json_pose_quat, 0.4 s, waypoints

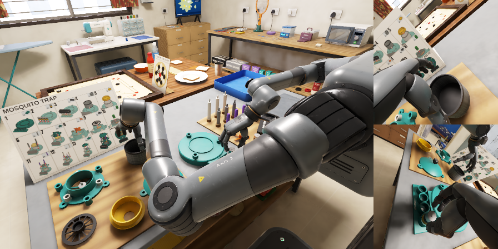R 379 71 73, 2 2 -100, 51 86 3, 36, tips 17 20 124, 26 73 125, 6 73 125, -13 41 60. L 635 375 97, -1 0 -100, -100 0 1, 96, tips 17 27 115, 31 -119 115, 6 -121 116, -19 -120 113. Base. Camera -22 574 598, 68 -48 -55, -60 -80 -4
{"right": {"position": [0.379, 0.071, 0.073], "rotation": [0.006, 0.265, 0.964, 0.013], "gripper": 0.036, "thumb": [0.017, 0.020, 0.124], "index": [0.026, 0.073, 0.125], "middle": [0.006, 0.073, 0.125], "ring": [-0.013, 0.041, 0.060]}, "left": {"position": [0.635, 0.375, 0.097], "rotation": [0.001, 0.705, -0.709, -0.003], "gripper": 0.096, "thumb": [0.017, 0.027, 0.115], "index": [0.031, -0.119, 0.115], "middle": [0.006, -0.121, 0.116], "ring": [-0.019, -0.120, 0.113]}, "base": [0.000, 0.000, 0.000]}

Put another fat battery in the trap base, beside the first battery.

{"right": {"position": [0.379, 0.004, 0.101], "rotation": [0.006, 0.263, 0.965, 0.012], "gripper": 0.046, "thumb": [0.017, 0.015, 0.123], "index": [0.026, 0.078, 0.125], "middle": [0.006, 0.079, 0.125], "ring": [-0.013, 0.040, 0.066]}, "left": {"position": [0.635, 0.375, 0.098], "rotation": [0.000, 0.707, -0.707, 0.000], "middle": [0.006, -0.120, 0.116], "ring": [-0.019, -0.120, 0.112]}, "base": [0.000, 0.000, -0.001]}
